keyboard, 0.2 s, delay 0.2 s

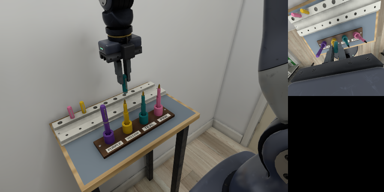R -69 260 474, -1 100 0, 79 1 61, 15. Base. Camera 434, -2 57 82, 100 3 0

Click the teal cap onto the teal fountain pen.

> d15 f2 x15
